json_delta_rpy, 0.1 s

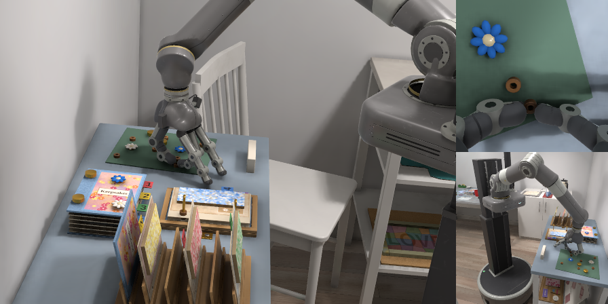R 601 194 10, -7 0 -100, -99 -7 7, 8, tips 0 -18 157, 30 112 167, 0 13 160, -30 112 167. Base. Camera -428 1441 866, 51 -73 -45, -79 -60 7

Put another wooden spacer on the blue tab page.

{"arm": {"position": {"x": -0.6, "y": 0.0, "z": 2.9}, "grip": 0.00, "index": {"index_x": 0.0, "index_y": -1.7, "index_z": 1.1}}}
